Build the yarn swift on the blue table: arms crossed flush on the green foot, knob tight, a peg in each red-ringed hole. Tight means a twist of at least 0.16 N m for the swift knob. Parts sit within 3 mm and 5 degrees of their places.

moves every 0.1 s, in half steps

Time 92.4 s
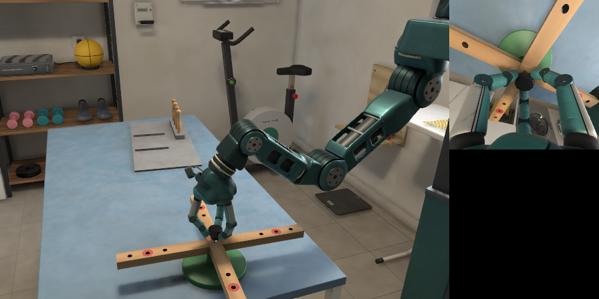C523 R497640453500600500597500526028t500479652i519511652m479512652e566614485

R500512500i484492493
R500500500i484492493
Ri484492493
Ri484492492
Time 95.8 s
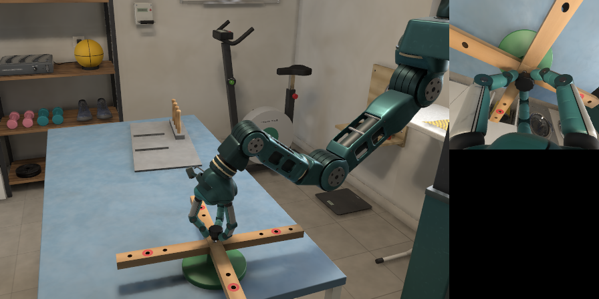C523 R498640453498600499597502525028t500480652i519511652m479512651e566614485

Ri484492492
Ri484492492m516491492
Ri484493493
Ri484493493
R500514500i484493493
R500504500i484493493
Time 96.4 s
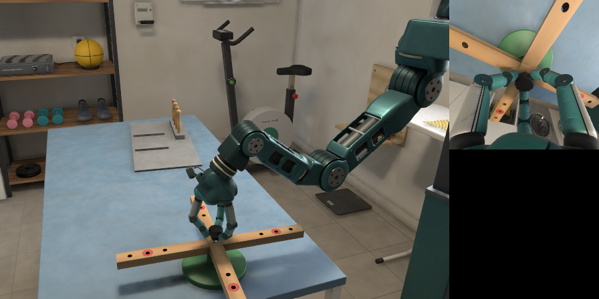C523 R498640453499600499597501525028t500480652i519511652m479512651e566614485

R497496500i484493493
R496494501i484493493
R496494501501500499500i484493493
Ri484493493
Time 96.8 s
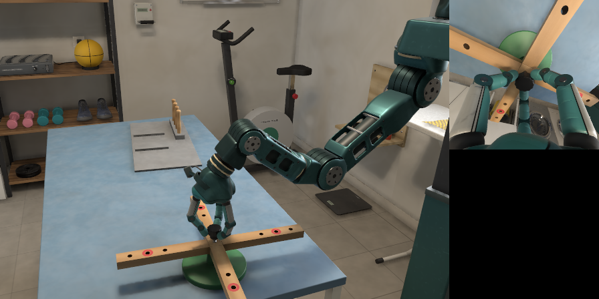C523 R497639453500600500597500525028t500479652i519511652m479512651e565613485

Ri484493493
Ri484493493
Ri484493493
Ri483493493
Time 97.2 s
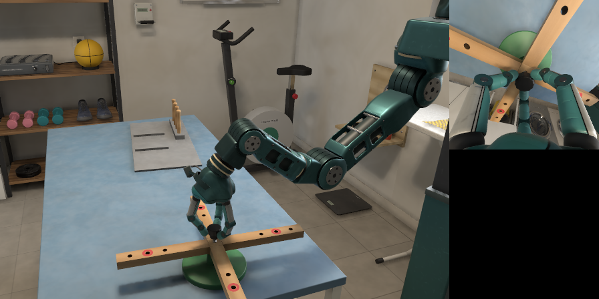C523 R497639453500600500597500525028t500479652i519511652m479512651e565613484

Ri483493493
Ri483493492
R501502501i483493492
R500504500i483493492
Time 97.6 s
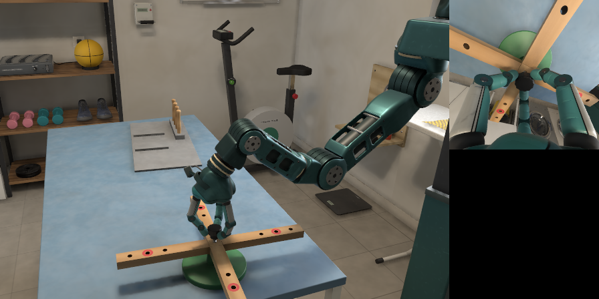C523 R497639453500600500597500525028t500479652i519511652m479512651e565613484

R500508500499500501500i483493492
R500510500i483493492
R501512501i483493492m516491493
R500510500i483493492
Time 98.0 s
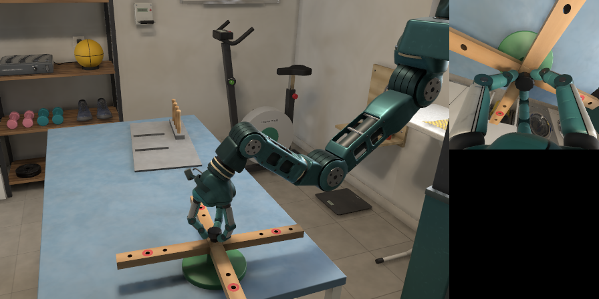C523 R497641453500600500597500525028t500479652i519511652m479512651e566614485

Ri483493492
Ri483493492
Ri483493492
Ri483493492
R500502500500504500500i483493492
R500502500501510499500i483493492
